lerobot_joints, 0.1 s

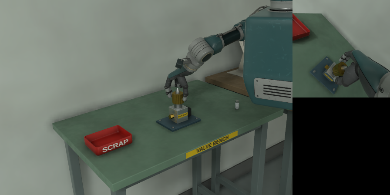R joints 78 70 -98 129 37 -71 83, 466 -223 117, -1 0 -100, 98 -20 -1, 54, tips 16 12 124, 24 81 125, 6 81 125, -10 40 66, -21 39 59. Torso joints 767. Base. Camera -107 854 604, 52 -77 -37, -84 -54 -6
{"j1.pos": 77.8, "j2.pos": 69.5, "j3.pos": -97.6, "j4.pos": 128.9, "j5.pos": 37.2, "j6.pos": -70.7, "j7.pos": 83.2, "grip.pos": 57, "thumb_x.pos": 15.5, "thumb_y.pos": 12.0, "thumb_z.pos": 124.4, "index_x.pos": 23.6, "index_y.pos": 81.2, "index_z.pos": 124.9, "middle_x.pos": 6.0, "middle_y.pos": 81.3, "middle_z.pos": 125.3, "ring_x.pos": -10.1, "ring_y.pos": 39.9, "ring_z.pos": 66.1, "little_x.pos": -21.1, "little_y.pos": 39.1, "little_z.pos": 59.3, "t1.pos": 767.0, "forward.pos": 0.0, "left.pos": 0.0, "turn_left.pos": 0.0}

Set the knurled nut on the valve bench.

{"j1.pos": 70.0, "j2.pos": 58.4, "j3.pos": -87.3, "j4.pos": 125.3, "j5.pos": 39.1, "j6.pos": -98.9, "j7.pos": 111.3, "grip.pos": 54, "thumb_x.pos": 15.0, "thumb_y.pos": 15.0, "thumb_z.pos": 124.4, "index_x.pos": 23.6, "index_y.pos": 80.3, "index_z.pos": 125.4, "middle_x.pos": 6.0, "middle_y.pos": 80.4, "middle_z.pos": 125.3, "ring_x.pos": -10.1, "ring_y.pos": 39.9, "ring_z.pos": 66.1, "little_x.pos": -21.2, "little_y.pos": 39.0, "little_z.pos": 59.0, "t1.pos": 767.0, "forward.pos": 0.0, "left.pos": -0.1, "turn_left.pos": 0.0}
